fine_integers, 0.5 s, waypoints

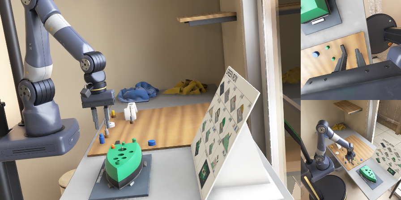R 334 -184 901, 0 0 -100, -100 0 0, 27. Base. Camera 591 -1496 1269, -6 97 -22, 99 3 -12
33412,-18394,90079,22230,-22159,4,2722,0,0,0

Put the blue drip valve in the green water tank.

30973,-10867,87279,22203,-22203,-92,2722,-5,-27,-2
